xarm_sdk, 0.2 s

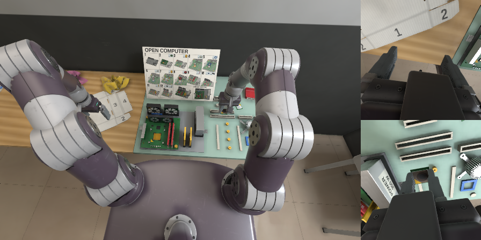R 471 -207 99, -1 0 -100, 0 -100 0, 30. L 369 425 152, 1 0 -100, 0 -100 0, 94. Base. Camera 8 5 807, 48 2 -88, 5 -100 0
right.set_servo_cartesian([471.2, -207.2, 98.8, -179.7, 0.6, 0.3])
right.set_gripper_position(268)
left.set_servo_cartesian([369.1, 425.2, 152.0, -179.9, -0.4, 0.0])
left.set_gripper_position(850)
base.move(0.0, 0.0, 0.0)

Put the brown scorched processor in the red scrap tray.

right.set_servo_cartesian([490.8, -257.7, 88.0, -180.2, 0.3, 0.3])
right.set_gripper_position(0)
left.set_servo_cartesian([369.1, 425.2, 152.0, -179.8, -0.3, 0.0])
base.move(0.0, -0.1, 0.0)
